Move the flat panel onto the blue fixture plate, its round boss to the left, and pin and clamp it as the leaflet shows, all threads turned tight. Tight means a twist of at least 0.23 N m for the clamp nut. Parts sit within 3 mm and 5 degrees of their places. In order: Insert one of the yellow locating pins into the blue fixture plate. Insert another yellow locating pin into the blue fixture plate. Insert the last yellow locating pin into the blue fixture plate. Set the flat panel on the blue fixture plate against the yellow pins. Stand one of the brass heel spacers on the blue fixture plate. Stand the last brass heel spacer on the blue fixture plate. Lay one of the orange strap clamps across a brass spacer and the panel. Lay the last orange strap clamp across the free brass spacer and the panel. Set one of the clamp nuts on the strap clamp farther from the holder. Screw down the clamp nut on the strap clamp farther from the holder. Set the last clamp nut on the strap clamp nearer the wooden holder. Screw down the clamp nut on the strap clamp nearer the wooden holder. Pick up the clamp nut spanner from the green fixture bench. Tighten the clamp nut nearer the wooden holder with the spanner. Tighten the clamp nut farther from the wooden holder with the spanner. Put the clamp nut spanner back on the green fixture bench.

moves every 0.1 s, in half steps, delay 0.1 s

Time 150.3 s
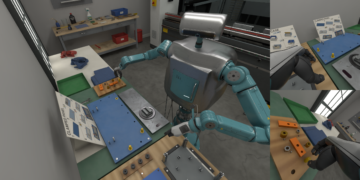C541 R453692532500600500421500562028t515525624i524568625m507568626e536650554 L544673362478586545590500544036t515488624i515418625m506456574e647650337

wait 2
R501508498
R502520497501502498500
R503532499
R502536501t500503500i500497500m500496500
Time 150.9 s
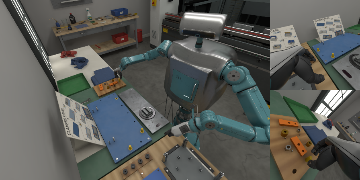C541 R453695532500600500422500562028t515525624i524568625m507568626e536650554 L545673362478586545590500544036t515488624i515418625m506456574e647650337

R502530501t500506500i500495500m500494500
R500520500i500495500m500494500
Rt500505500i500494500m500494500
Rt500504500i500494500m500494500
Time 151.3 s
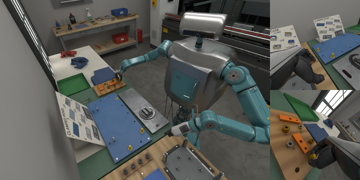C541 R453701532501600500422500563016t515531624i524562626m507561626e537652553 L544673362478586545590500544036t515488624i515418625m506456574e647650337

Rt500504500i500494500m500494500
Rt500504500i500494500m500494499
Rt500503499i499498499m500497498
Rt501510497i499495498m499495497
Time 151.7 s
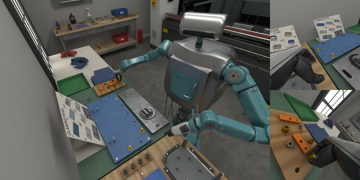C541 R453700532501600500422500563010t515533625i524557626m507557626e537652553 L544673362478586545590500544036t515488624i515418625m506456574e647650337

R500502500t502518494i498493497m499492496
Rt502520493i498491497m499491496
Ri498490496m499490496
R500492500
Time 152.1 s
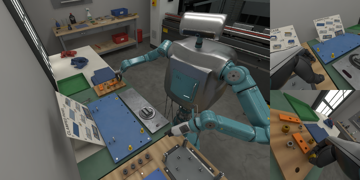C541 R453701532501600500422500563007t516535624i524558626m506557625e537652553 L545673362478586545590500544036t515488624i515418625m506456574e647650337

R500482500t501518493i498489496e496488507
R500466496499496502500m500492496
R499450490499492502500
R499446467492482505500
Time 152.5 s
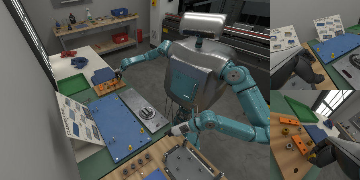C541 R453696532500600500421500561006t516536624i525558626m505555625e536651554 L544673362478586545590500544036t515488624i515418625m506456574e647649337

R497454431482468510500
R497470400470452515500
R494482380461436514500e514506499
R491492367472426509500e480488502
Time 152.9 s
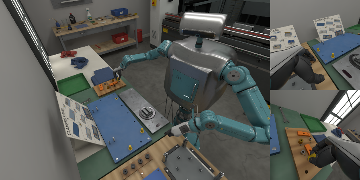C541 R452687515494599484407501537006t516536624i525558626m506555625e538651554 L545673362478586545590500544036t515488624i515418625m506456574e647649337

R489500358499422502500
R490506364521428501500
R493510379531440502500
R496516402530454504500
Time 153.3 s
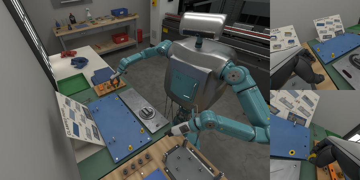C541 R451688487503599485401501486006t516536624i525558626m506555625e526645553 L544673362478586545590500544036t515488624i515418625m506456574e647650337

R496518425522468506500
R495520446513478505500
R498520464505486503500
R500516481502492501500
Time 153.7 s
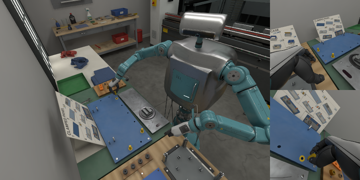C541 R450692473501600500406501465006t516536624i525558626m506555625e511642545 L544673362478586545590500544036t515488624i515418625m506456574e647650337

R500508493t500517494i497488495
hold
hold
hold
